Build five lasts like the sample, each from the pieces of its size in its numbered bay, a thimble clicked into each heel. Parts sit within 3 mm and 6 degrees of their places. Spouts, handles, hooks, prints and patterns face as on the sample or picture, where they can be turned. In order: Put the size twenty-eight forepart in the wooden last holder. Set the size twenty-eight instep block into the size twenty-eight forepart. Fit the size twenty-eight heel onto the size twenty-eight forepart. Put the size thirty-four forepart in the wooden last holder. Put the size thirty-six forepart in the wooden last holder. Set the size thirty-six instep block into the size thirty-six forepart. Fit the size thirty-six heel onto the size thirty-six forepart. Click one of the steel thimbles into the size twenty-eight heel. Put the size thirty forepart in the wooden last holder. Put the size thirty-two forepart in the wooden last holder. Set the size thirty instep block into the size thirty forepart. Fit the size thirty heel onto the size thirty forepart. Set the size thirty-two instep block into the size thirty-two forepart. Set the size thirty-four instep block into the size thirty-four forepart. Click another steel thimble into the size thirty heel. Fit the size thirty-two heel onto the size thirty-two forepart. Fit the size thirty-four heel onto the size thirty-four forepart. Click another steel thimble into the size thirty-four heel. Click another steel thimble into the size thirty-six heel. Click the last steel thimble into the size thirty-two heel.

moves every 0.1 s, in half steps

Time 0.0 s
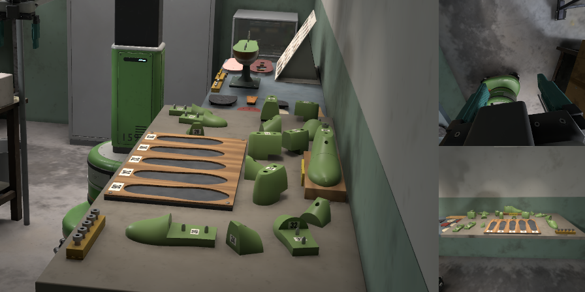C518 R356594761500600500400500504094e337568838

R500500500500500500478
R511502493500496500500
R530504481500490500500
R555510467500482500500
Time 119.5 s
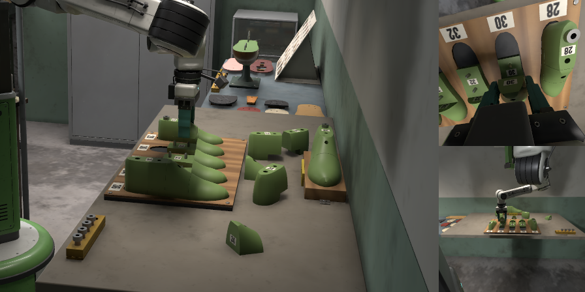C518 R485626666500600499511500599051e483548583

hold
hold
R502512500502498500500
R504524502
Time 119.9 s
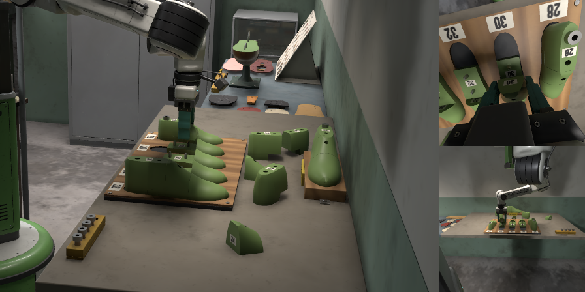C518 R485628666500600500510500599051e483549583

R504526502e501510506
R502522500
R502520500
R500520500
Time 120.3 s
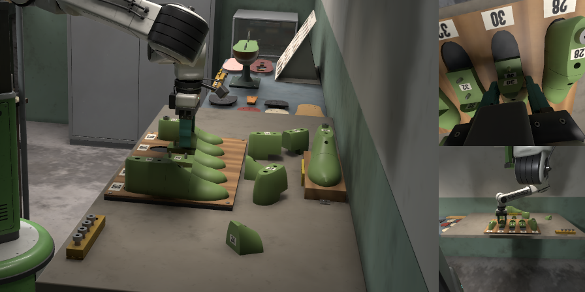C518 R486633666501600500510500599051e483551583

hold
R500508500
hold
hold
R498502500500500502510
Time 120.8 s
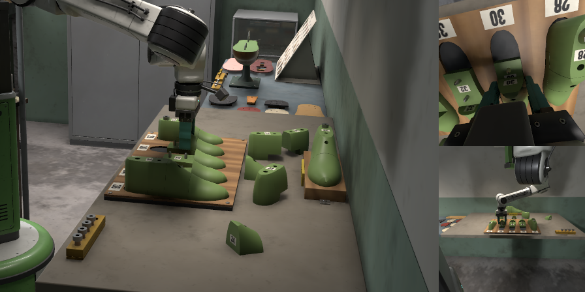C518 R486634666500600500510499599051e482552583

R500500500500500500509
hold
hold
hold
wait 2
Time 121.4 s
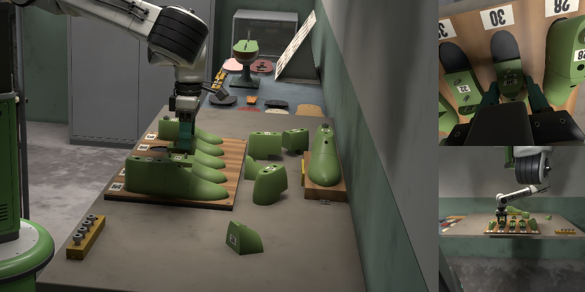C518 R486634666500600500510499599053e482552583

hold
hold
hold
R498478500
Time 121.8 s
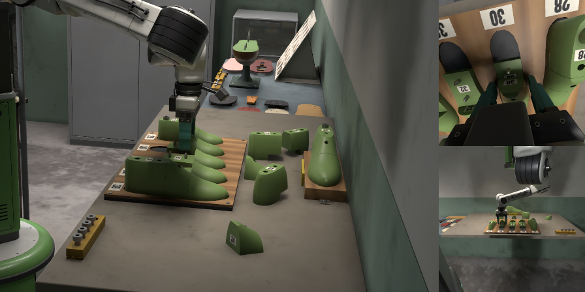C518 R486633666500600500510500599060e482552583

R500454500500502500500
R512436503500512500500
R527430507500526502500
R550438513498546502500
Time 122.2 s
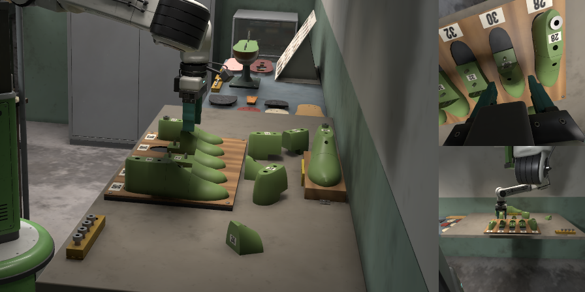C518 R490620667500600501524500597060e483546583

R568452520498564500500e516480523
R577470523500572500500e517490529
R578482521500574500500
R578490521500572500500
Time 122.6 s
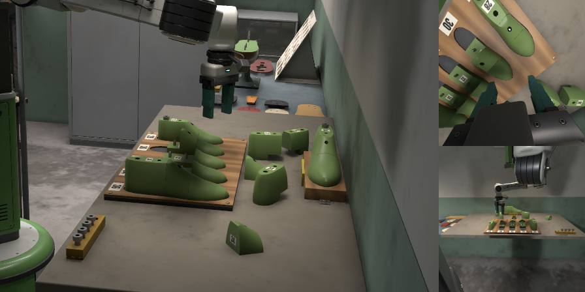C518 R507614672500600500570500571060e487543588

R578494521500572500500
R578496521500574498500e516506537
R578500521500574498500e516504541
R578502521500572498500e516506545
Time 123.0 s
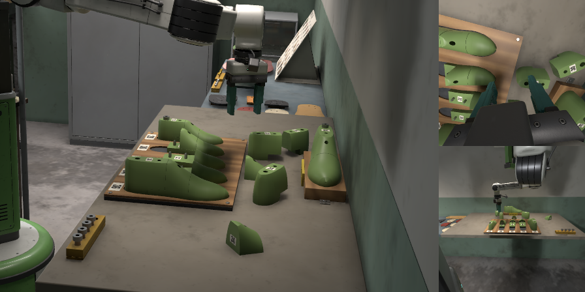C518 R523614677500600500597500525060e490545597

R578504521500572500500e515510547
R576504521500574500500e515510553
R576504521500574498500e513510555
R578506521500572498500e514506561
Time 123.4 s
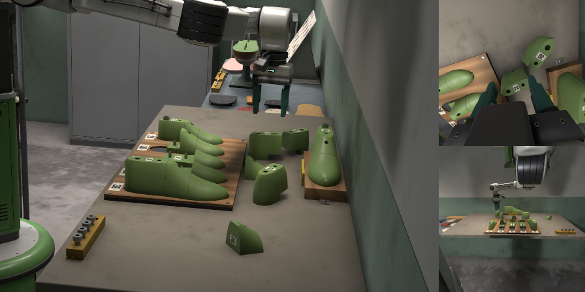C518 R540615681500600500596500470060e493547608

R578510521500572498500e513506567
R576512521500572498500e509510571
R572516519500568498500e507510578
R560524514500556498500e503510568
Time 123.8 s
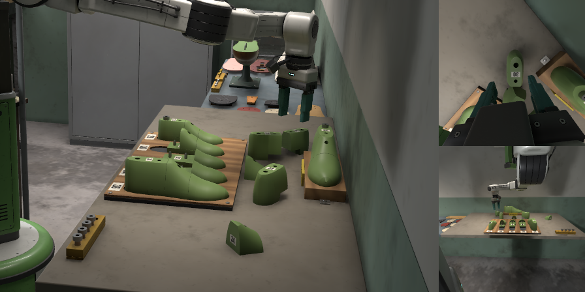C518 R554617685499600500572500431060e495549624

R543526512500540498500
R523518506500520498500
hold
hold
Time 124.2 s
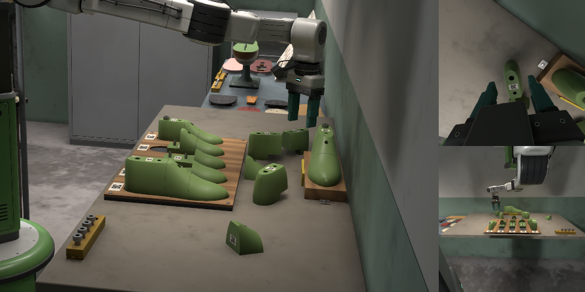C518 R560621687500600500558500419060e495550632

hold
R500528502
R502556502
R500562500
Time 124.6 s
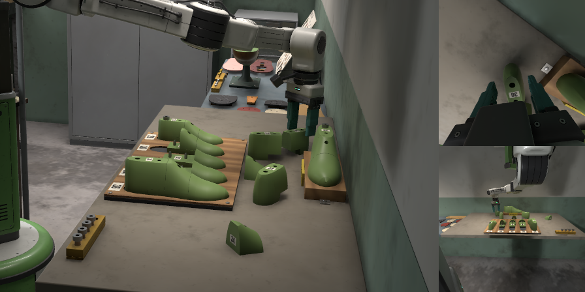C518 R560629687500600500558500419060e494554634

R500548498502500498471
R500530500
R500516500
hold
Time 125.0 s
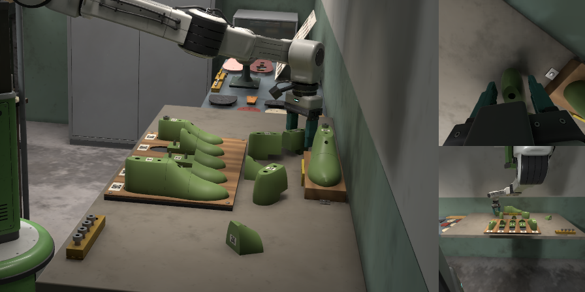C518 R560635687501600500559500419060e493558635

R500500500
hold
hold
hold
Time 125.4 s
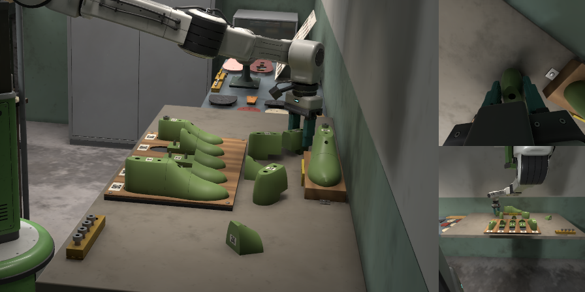C518 R560635687501600500558500419043e493558635

hold
R500478500500500500490
R500454500e509470485
R500426500
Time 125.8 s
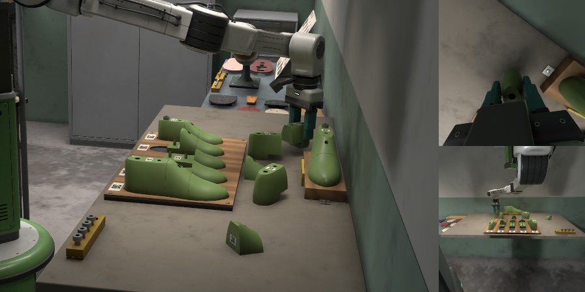C518 R560628687501600500558500419043e494555634

R498414500
R500420498
R500438500
R498466500
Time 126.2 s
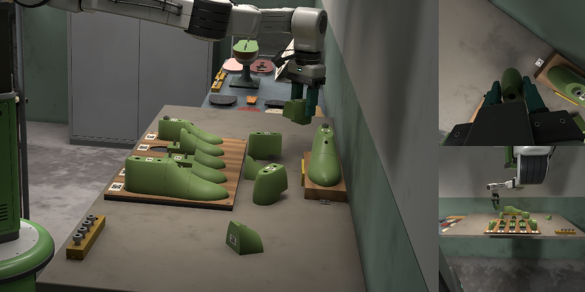C518 R560613687501600501559500419043e496548630

hold
hold
R500500500
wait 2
B498497497
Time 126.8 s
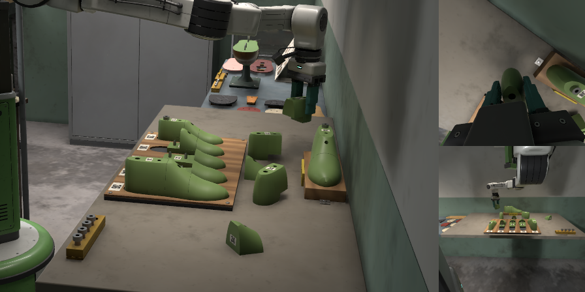C518 R560613687501600500558500419043e496547629

B491488490
B483478481
R496496500500500500500 B477470475
R500498500 B475468473
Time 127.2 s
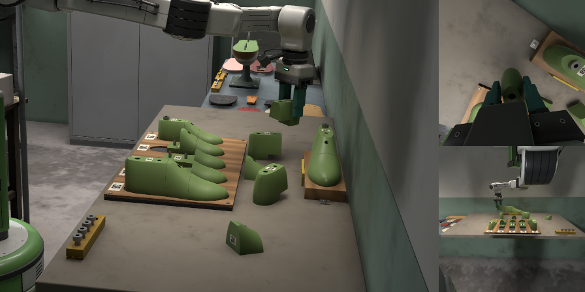C518 R549613676501600500554500416043e481547622

B478472475
B484480482
hold
hold
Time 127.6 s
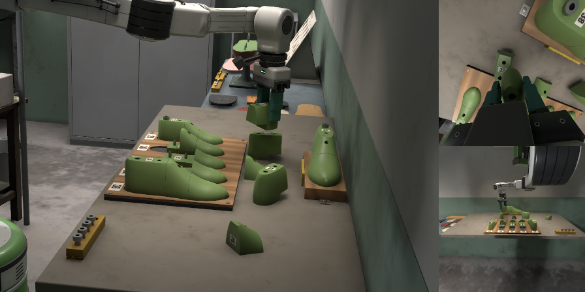C518 R536613665501600500550500413043e466547615

hold
hold
hold
hold
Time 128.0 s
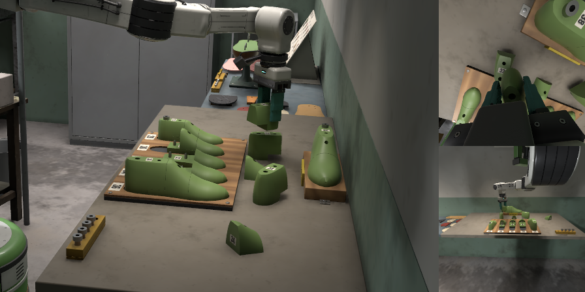C518 R537613665501600500550500413043e466547615

hold
R486496501500486500500
R470494503500470500500
R454492502500452500500
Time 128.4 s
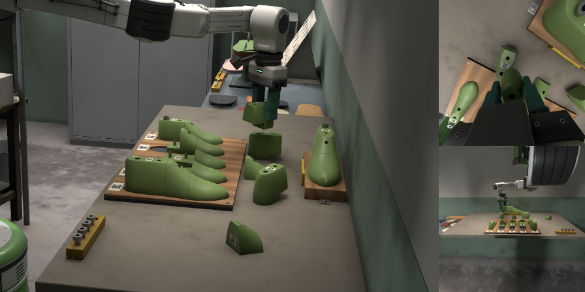C518 R533612666501600500562500422043e466547612

R442492502500438500500
R432490503500430502500e489494445
R430490505500428502500e489488451
R432490505500428502500e490492459
